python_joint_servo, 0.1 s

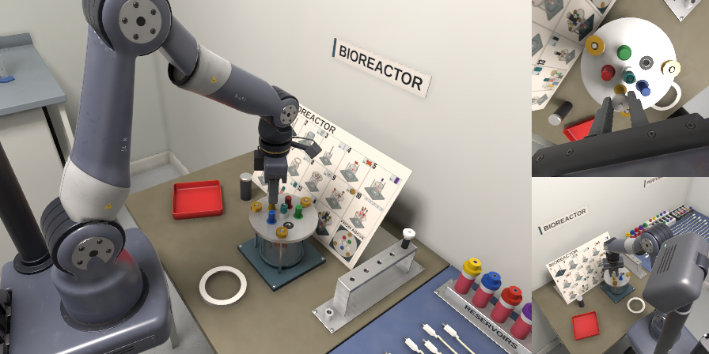R joints -10 27 97 0 56 32, 455 72 189, -1 0 -100, -38 -93 0, 25. Torso joints 577. Base. Camera 132 -557 772, 35 72 -60, 91 -42 2
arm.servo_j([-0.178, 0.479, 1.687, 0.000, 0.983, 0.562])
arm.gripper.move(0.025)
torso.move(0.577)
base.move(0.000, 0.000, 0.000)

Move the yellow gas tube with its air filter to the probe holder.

arm.servo_j([-0.177, 0.467, 1.680, 0.000, 1.002, 0.562])
arm.gripper.move(0.019)
